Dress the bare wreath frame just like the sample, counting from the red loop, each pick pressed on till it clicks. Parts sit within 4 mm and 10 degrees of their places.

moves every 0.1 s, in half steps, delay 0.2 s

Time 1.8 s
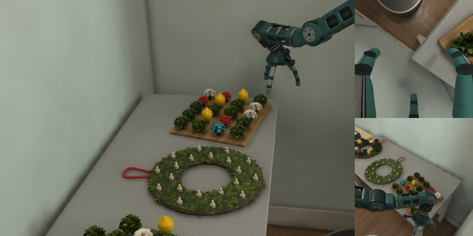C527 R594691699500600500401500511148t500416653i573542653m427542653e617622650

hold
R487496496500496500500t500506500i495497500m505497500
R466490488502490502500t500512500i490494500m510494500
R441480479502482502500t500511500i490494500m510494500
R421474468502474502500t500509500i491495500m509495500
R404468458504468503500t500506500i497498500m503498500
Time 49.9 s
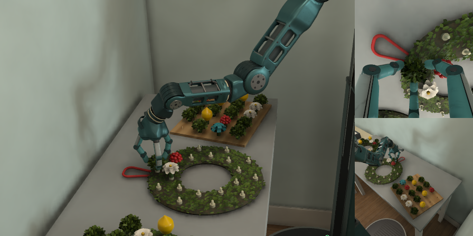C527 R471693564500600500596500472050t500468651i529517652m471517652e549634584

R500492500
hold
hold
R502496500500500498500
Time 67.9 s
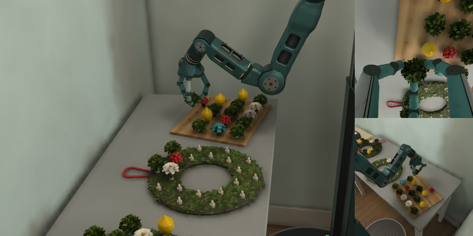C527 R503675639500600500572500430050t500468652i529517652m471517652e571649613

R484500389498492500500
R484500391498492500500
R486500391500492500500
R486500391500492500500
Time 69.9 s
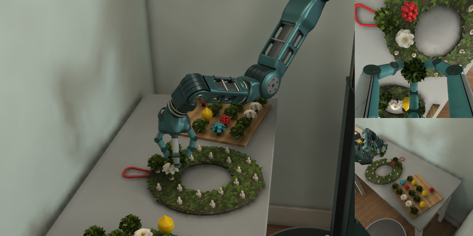C527 R489675538500600500586500449050t500468652i529517652m471517652e555632568

hold
hold
R500520502
R500542502
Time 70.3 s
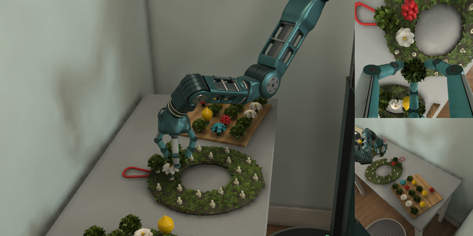C527 R488675537500600500586500449050t500468652i529517652m471517652e555631568

R500558502
R498560502
R500550502
R500536502
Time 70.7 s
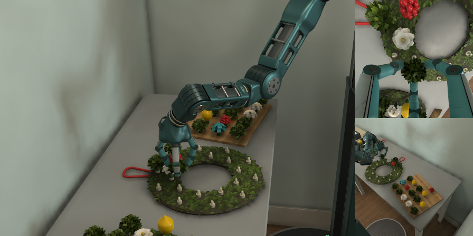C527 R488684538500600500586500449050t500468652i529517652m471517652e555632569

R500526500
R500520500
R500510500
Ri468483483m532483483
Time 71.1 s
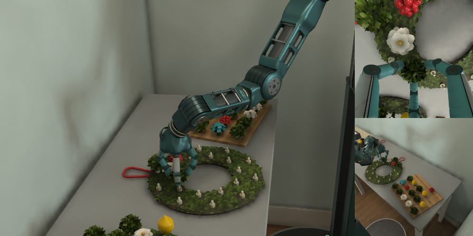C527 R488691538500600500586500449050t500468652i529517652m471517652e556633569

R500500500
hold
R500502500
R500508500
R500516500
R500520500
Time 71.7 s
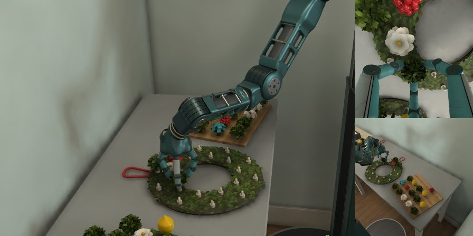C527 R488692538500600500586500449050t500468652i529517652m471517652e556633569

R500518500
R500518500i468483484m532483484
Ri469483484m532483484
R500512500i469483484m532483484
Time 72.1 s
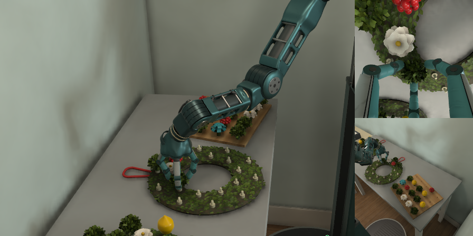C527 R488694538499600500586501449050t500468652i529517651m471517652e555632569

R500504502i468483484m532483484
R500500502i468483484m532483484
R500496500i468483484m532483484
Ri468483484m532483483
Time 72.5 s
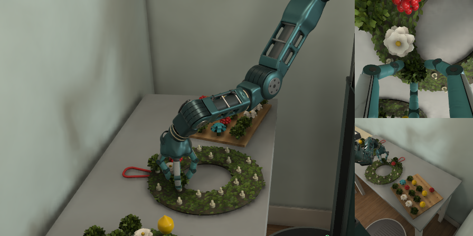C527 R488694538500600500586500449050t500468652i529517652m471517652e556633569

Ri468483484m532483483
Ri468483484m532483484
Ri468483484m532483484
Rt500519493i475487489m525487489
R500498502t500507498i491495497m509495497
R500500502t500499500i500500501m499500500
Rt500499500i501500500
R500498500t500499500i501501500m499501500
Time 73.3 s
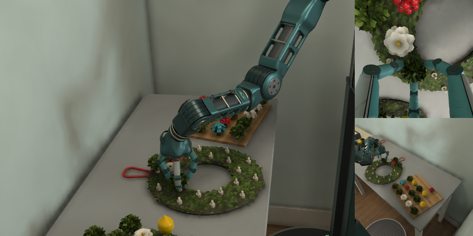C527 R488694538500600500586500449053t500466652i530518652m470517652e556633569

R500484500t500498500i501501500m499501500
R501464504t500497500i502501500m498501500
R505446520
R510442543t500498500m498501500
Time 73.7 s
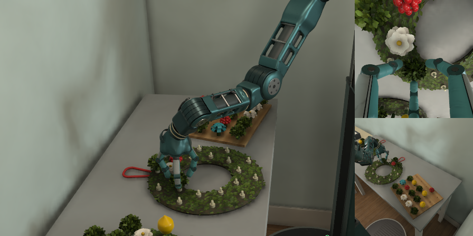C527 R488691538500600500586500449057t500464652i532518652m468518652e556633569

R516452575500502500500
R523470598500504498500t500499500
R524486612500504498500
R525496614
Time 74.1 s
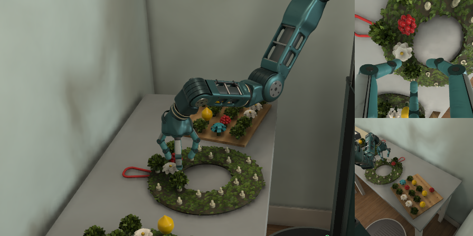C527 R491681549499600500586501448061t500462652i533519652m467519652e558637574

R525500616502504500500i501500500
R525500614
R525500614502504500500
R524502612500504498500
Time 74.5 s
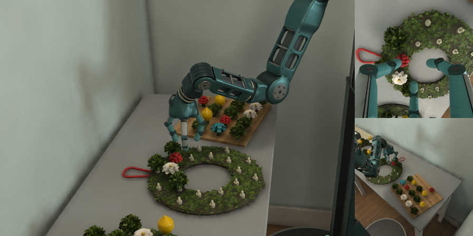C527 R496679573500600500584500446061t500461652i534519652m466519652e566645587

R522502612500504498500
R523502614502504500500
R525502614502504500500
R524506612502504500500
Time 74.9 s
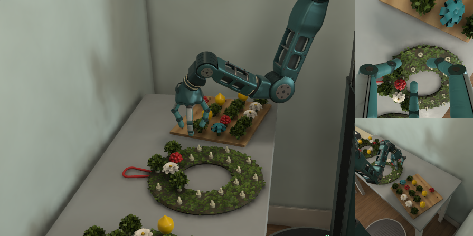C527 R501680597500600499583499444062t500461652i534520652m466519652e573650598

R524512606500504500500
R520514596
R516516579502502500500
R511514557502502500500
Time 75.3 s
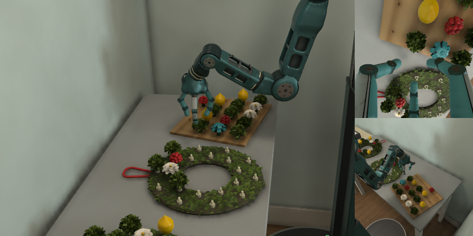C527 R507682622500600499581499441062t500461652i534520652m466519652e580652606

R506510531
hold
hold
hold
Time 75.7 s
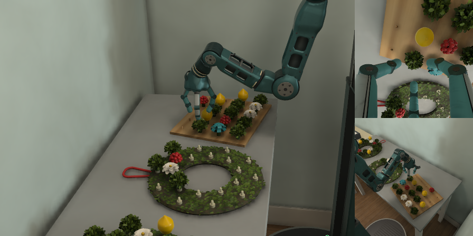C527 R508684630500600499581500441062t500461652i534520652m466519652e582652608

R502516498
R502536500
R502548500
R500548500
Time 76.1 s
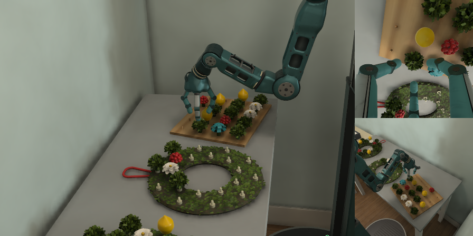C527 R508686629500600500581500441062t500461652i534520652m466519652e582652608

R500542500
R500530500
R500514500
hold
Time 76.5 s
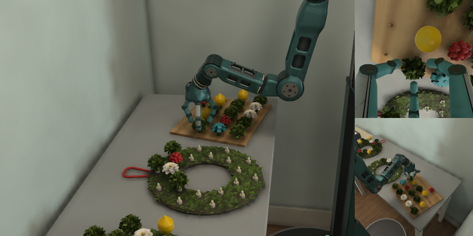C527 R508695630500600500581499441062t500461652i534520652m466519652e585653607

hold
Rt500502500i498499500m502499500
Rt500504500i496498500m504498500
Rt500504500
Rt500504500i496498500m504498500
Rt500499500i500500501m504498500
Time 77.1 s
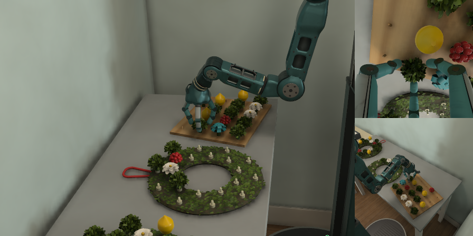C527 R508696630500600500581500441058t500463652i532519652m468519652e586653607

Rt500505499i493496498m507496498
Rt500515495i480489492m519489492
Rt500525490i470482484m529483485
R500498500t500526489i468482483m531482483
R500488500
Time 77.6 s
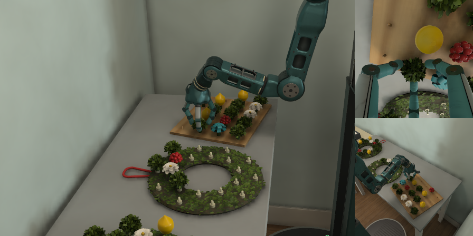C527 R508696629500600500581500441052t500466652i530517652m471517652e586653607

R500472500m530483484
R499458496
R498446488
R494438467500498500500
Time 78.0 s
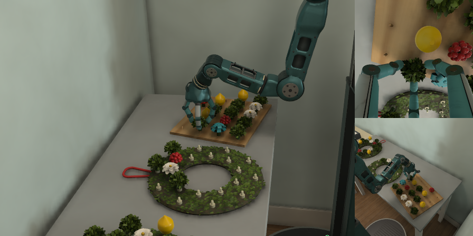C527 R508693630500600500581500441050t500467652i529517652m472516652e585653607

R489434445
R484444421500496500500
R482460404500494500500
R480478394500494498500
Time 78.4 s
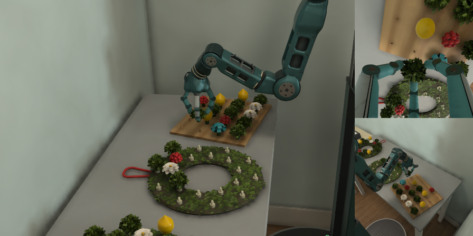C527 R507679621499600500581500442050t500467651i529517652m472516652e579652605

R480488392500494498500
R480496392498494500500
R480498390498494500500
R480500390498494500500
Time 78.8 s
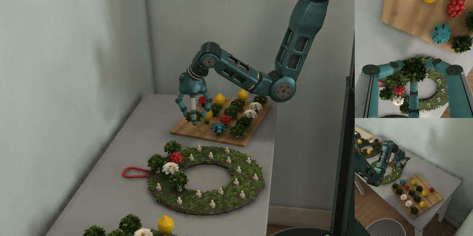C527 R503675602500600501583500445050t500467651i529517652m472516652e575650600

R480500392500494500500
R480500392500494500500
R480500392498494500500
R480500392498494500500
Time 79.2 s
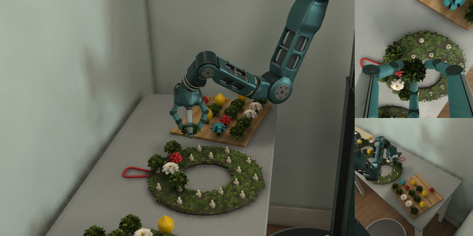C527 R498675576500600501586500449050t500467651i529517652m472516652e567646589

R480498392498494500500
R480498392500494500500
R480500392500492500500
R480500394498494500500
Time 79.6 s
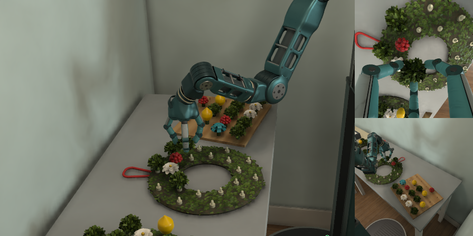C527 R495675556500600500588500452050t500467651i529517652m472516652e562642580

R481498400498494500500
R485498415
R487500433498496500500
R490500451498496502500
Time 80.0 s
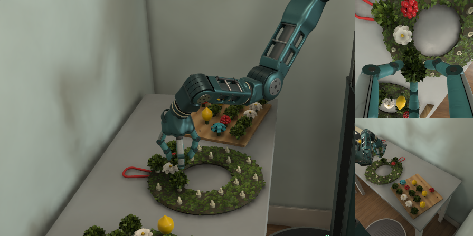C527 R490675534500600500590500456050t500467651i529517652m472516652e556632567

R493498465
R497498480
Ri470481484
hold
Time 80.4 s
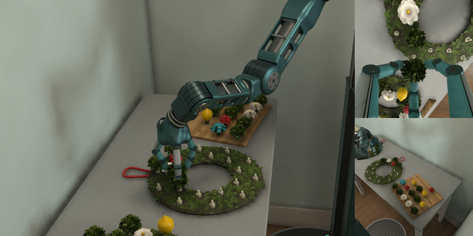C527 R488675522500600500591500459050t500467651i529517652m472516652e552623559

hold
Ri470481484
Ri470481484
Ri470481484
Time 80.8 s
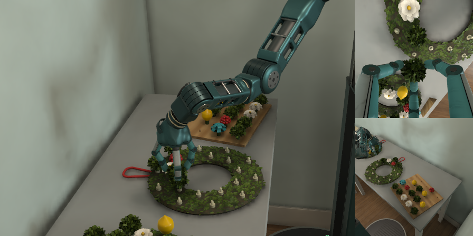C527 R488675521500600500591500458050t500467651i529517652m472516652e553624559

R500500502i470481484
Ri470481484
Ri470481484
Ri470481484
R500504500i470481484
R500520500i470481484
R500540500i470481484
R502554500i470481484
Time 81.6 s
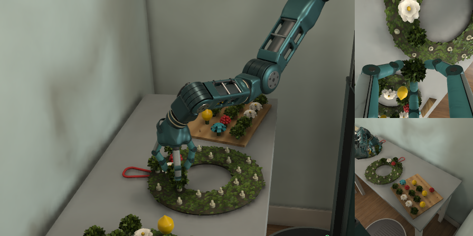C527 R488675522500600500591500458050t500467651i529517652m472516652e553624559

R502558500i470481484m530482484
R500548500i470481484m530482484
R500534500i470481484m530482484
R500524500i470481484m530482484
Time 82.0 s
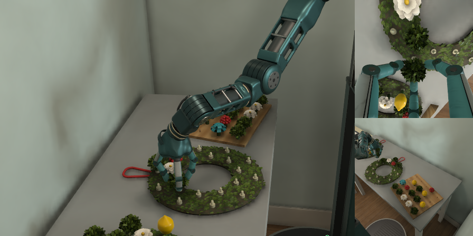C527 R488685522500600500591500458050t500467651i529517652m472516652e553624559

R500520500i470481484m530482484
Ri470481484m530482484
R500504500i470481484m530482484
Ri470481484m530482484
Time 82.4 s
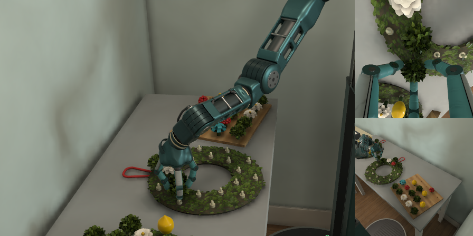C527 R488691522500600500591500459050t500467651i529517652m472516652e552623559

Ri470480484m530482484
R500502500i470480484m530482484
R500508500i470480484m530482484
R500516500i470480484m530482484
R500520500i470480484m530482484
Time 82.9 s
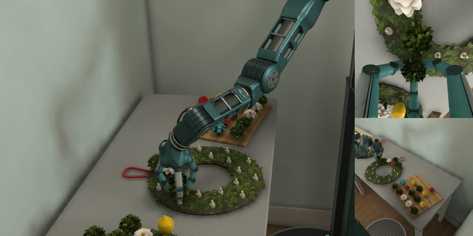C527 R488692522500600500591500458050t500467651i529517652m472516652e552623559

R500518500i470480484m530482484
R500518500i470480484m529482484
Ri470480484
R500512500i470480484
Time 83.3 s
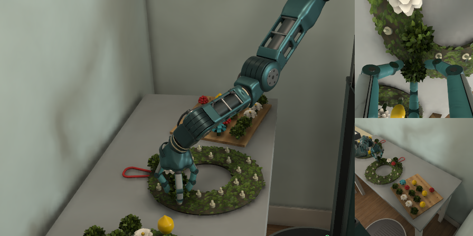C527 R488694521499600500591501459050t500467651i529517651m472516651e551621558

R500504502i470480484
R500500500i470480484
R500496500i471480484
Ri470480484
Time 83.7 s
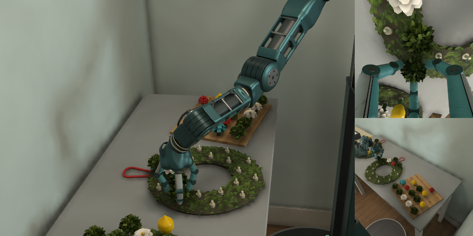C527 R488694521499600500591500458050t500467651i529517651m472516651e552622558

Ri470480484
Ri470480484
R500496500i471480484m529482485
Rt500519493i477484489m523486490
R500498500t500507498i492494497m508495497
R500500500t500499500i500500501m499500500
Rt500499500i501500500
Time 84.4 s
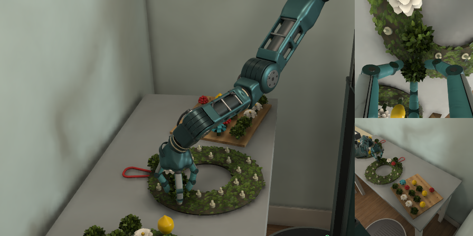C527 R488693521500600500591500458050t500467651i529517652m472516652e552623558

R500498500t500499500i501501500m499501500
R500484500t500498500i501501500m499501500
R501466504
R505450520
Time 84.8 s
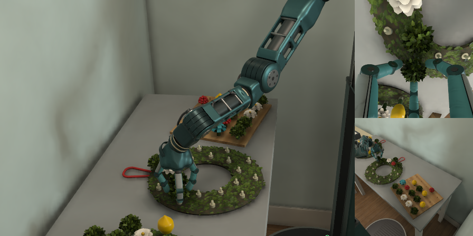C527 R488693521500600500591500458055t500464652i531518652m470517652e552622558

R509448541500502498500t500499500i502501500m498501500
R517462570500506498500t500499500m498501500
R520480596500508500500t500499500m498501500
R524494610502508500500m498501500
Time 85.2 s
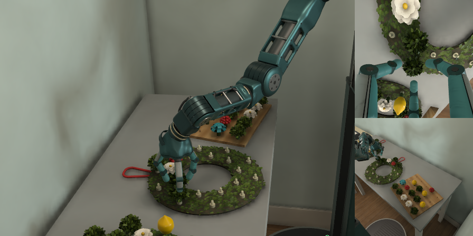C527 R489684525500600500591500458058t500463652i532519652m469518652e554628562

R525498614502508500500t500499500
R524500612500508498500
R524500610500508498500
R524500610502508500500
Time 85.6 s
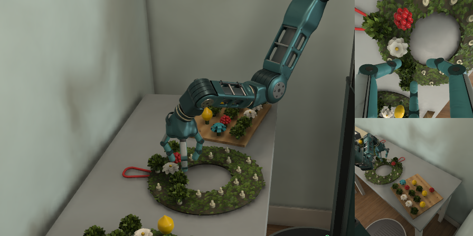C527 R494681547499600500588500453061t500462652i534519652m466519652e562640576

R524502610502508500500
R524502612502508500500
R524500612502508500500
R524500610500508500500
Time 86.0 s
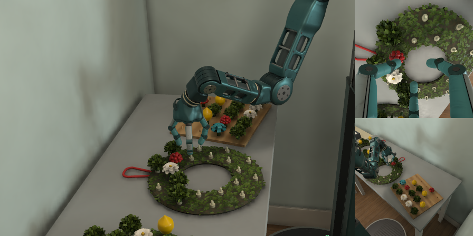C527 R499682570500600499585500448062t500461652i534519652m466520652e570647588

R524500610500508500500
R524500610502508500500
R524500610502508500500
R524500610502508500500
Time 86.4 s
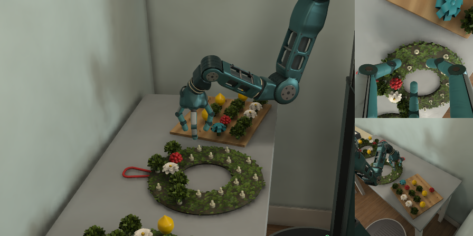C527 R504681593500600499582500443062t500461652i534519652m466520652e577651598

R524500610500508500500
R524502610500508500500
R522502610502508500500
R521504602502508500500
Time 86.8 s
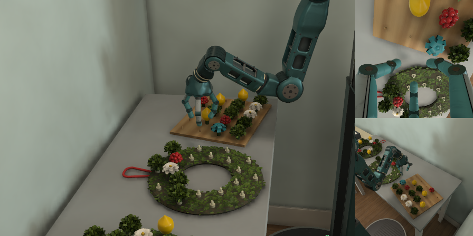C527 R509682616500600499579500438062t500461652i534519652m466520652e583653604

R522508594502508500500
R518510576502506500500
R513508557
R506504531502502500500
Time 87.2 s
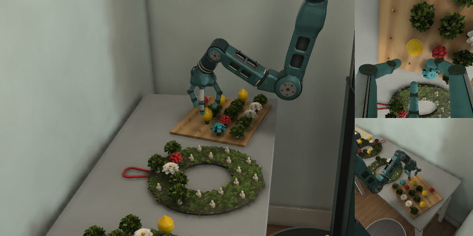C527 R514682638500600499575500434062t500461652i534519652m466520652e585653609

hold
hold
R500500498500500500500
R500500498
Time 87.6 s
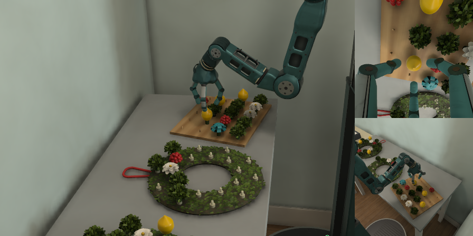C527 R516684646500600500574500432062t500461652i534519652m466520652e585653611

hold
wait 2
R500500498
hold
hold
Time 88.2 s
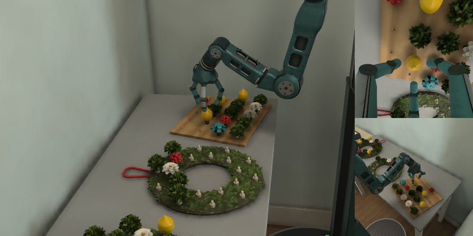C527 R516684645500600500574500432062t500461652i534519652m466520652e585653611

hold
R500514500
R500528500
R500538500
R500540500
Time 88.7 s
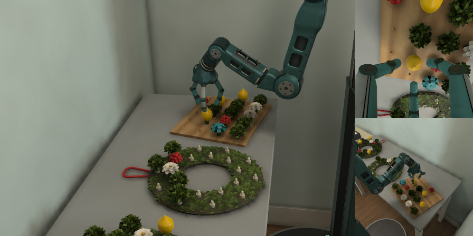C527 R516685645500600500574500432062t500461652i534519652m466520652e585653610

R500532500
R500522500
R502512500
hold
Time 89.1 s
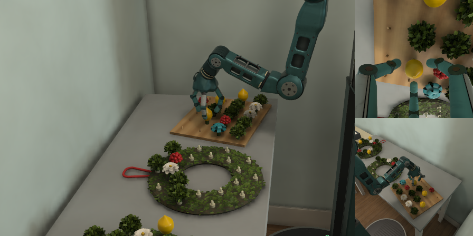C527 R516692645500600500574500432062t500461652i534519652m466520652e587653609

hold
hold
Rt500504500i496498500m504498500
hold
Ri496498500
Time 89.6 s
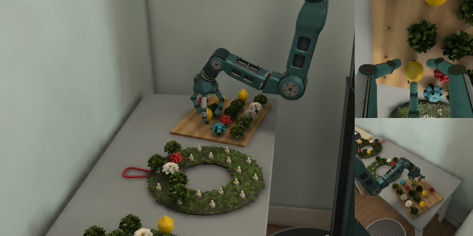C527 R516694645500600500574500432062t500461652i534519652m466520652e588653609

Rt500504500i496498500m504498500
Ri496498500
Rt500503500i496498500m503498500
Rt500504500i496498500m503498500
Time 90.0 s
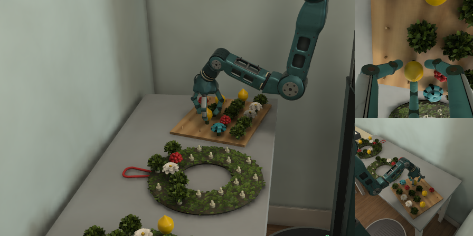C527 R516694645500600500574500432052t500466652i529517652m470517652e588653609

Ri496498500m503498500
Rt500503500i496498500m503498500
Rt500503500i496498500m503498500
Rt500499500i499500500m503498500
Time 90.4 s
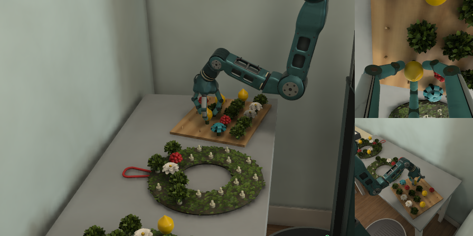C527 R516694645500600500574500432043t500470652i525514652m474515652e588653609

Rt500502499i496497498m503498499
Rt500511496i485491493m513492494
Rt500519492i476486487m522487488
Rt500521491i474485485m525485486
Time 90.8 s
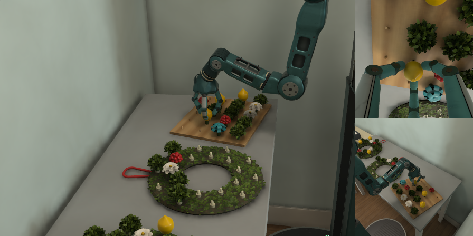C527 R516694645500600500574500432039t500471652i523513652m476514652e588653609

hold
R500492500
R500480500t500519492
R498464498
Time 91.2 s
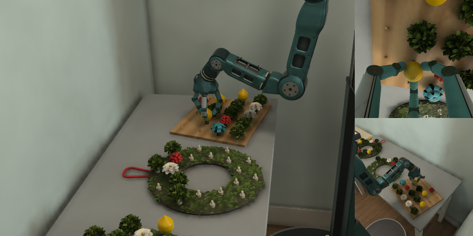C527 R516694645500600500574500432036t500473651i521512652m477513651e588653609

R495452493
R489442475500498500500
R480438452500496500500
R470446427500492500500
